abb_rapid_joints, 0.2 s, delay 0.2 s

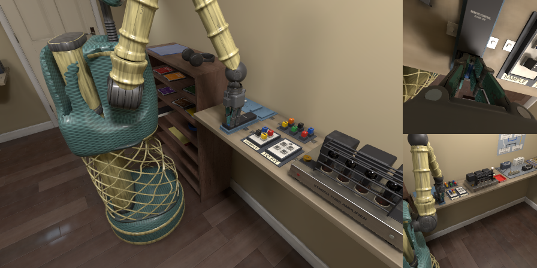R joints 161 1 -12 134 6 -26 -37, 513 -314 43, 0 0 -100, 33 -94 0, 14. Torso joints 524. Base. Camera 176 -1065 548, 20 79 -58, 97 -26 -2
MoveAbsJ [160.8,1.4,-12.4,134.4,6.1,-26.4,-36.9], vmax, fine, tool0;
g_MoveTo 13.9;
Set_torso [524.3];
Set_base [0.0,0.0,0.0];

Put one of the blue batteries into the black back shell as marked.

MoveAbsJ [160.8,1.5,-12.4,134.4,6.1,-26.5,-36.9], vmax, fine, tool0;
g_MoveTo 28.9;
Set_base [-0.1,0.0,0.0];
